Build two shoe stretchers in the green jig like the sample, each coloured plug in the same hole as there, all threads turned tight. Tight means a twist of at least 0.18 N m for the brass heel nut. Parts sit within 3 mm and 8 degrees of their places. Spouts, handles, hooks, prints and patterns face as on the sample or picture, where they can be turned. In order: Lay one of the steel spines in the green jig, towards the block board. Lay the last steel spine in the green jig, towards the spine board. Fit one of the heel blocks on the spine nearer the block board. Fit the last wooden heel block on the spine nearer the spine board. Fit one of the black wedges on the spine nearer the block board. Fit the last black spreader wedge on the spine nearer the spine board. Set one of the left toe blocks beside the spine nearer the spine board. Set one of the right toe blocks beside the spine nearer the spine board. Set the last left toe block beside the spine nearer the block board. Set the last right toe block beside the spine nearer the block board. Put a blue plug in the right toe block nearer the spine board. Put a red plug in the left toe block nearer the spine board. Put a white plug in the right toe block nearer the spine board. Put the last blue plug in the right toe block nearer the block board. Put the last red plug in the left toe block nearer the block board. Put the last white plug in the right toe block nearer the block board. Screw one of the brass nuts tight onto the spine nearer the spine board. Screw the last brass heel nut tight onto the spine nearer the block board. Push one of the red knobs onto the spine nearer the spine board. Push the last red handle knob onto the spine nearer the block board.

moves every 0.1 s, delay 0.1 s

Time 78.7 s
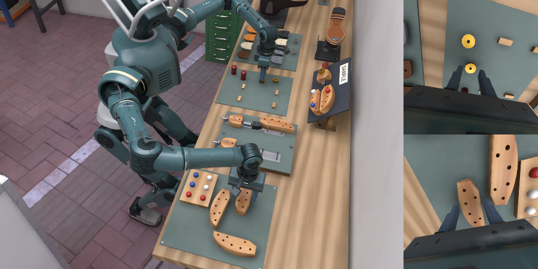C548 R534763410499600499404499527047e461694399 L566759566501600499472499404037e527699631

hold
R500497500
R500485500
R501472503501501499500
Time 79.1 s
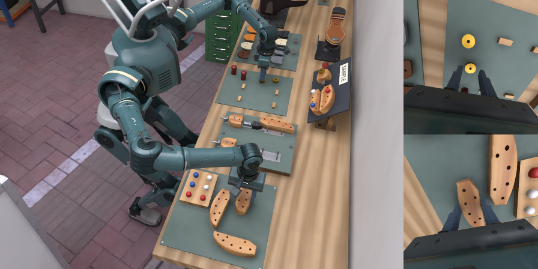C548 R534760410499600499404499527046e461693399 L566759566501600499472499404037e527699631

R506465514501509500500
R512466526500519500500
R520473541500527500500
R525483552500532500500e530484519
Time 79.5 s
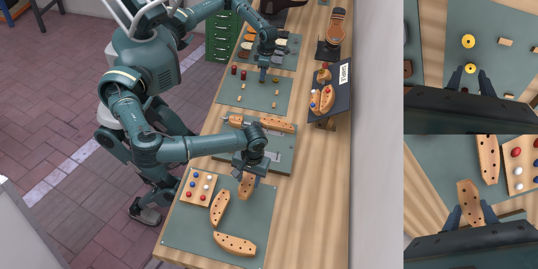C548 R538748418500600500411500545046e463689401 L566759566501600499472499404037e527699631

R527491558500536500500e535485524
R527495559500538500500e537488528
R528498559501539500500e537492531
R528500558501540499500e537493535
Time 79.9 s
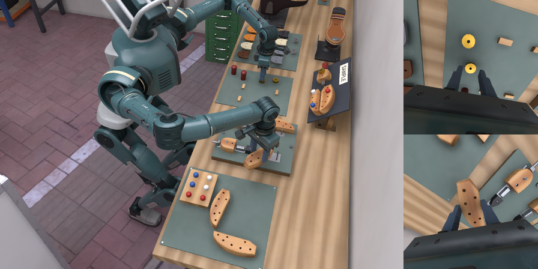C548 R549744443500600499446500584046e478683411 L566759566501600499472500404037e527699631

R527502558500539499500
R527503558500537500500
R526507556500534500500
R524510550500529500500
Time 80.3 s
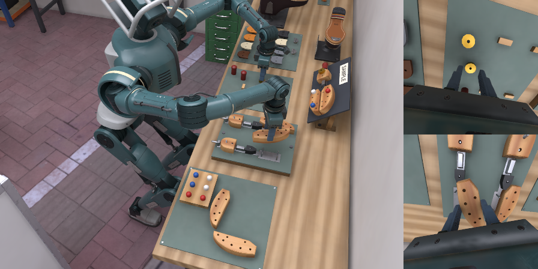C548 R560745468500600499500501600046e493681429 L566759566501600499472500404037e527699631

R516513535500521500500
R509513519500512499500
R504508507500505499500
hold
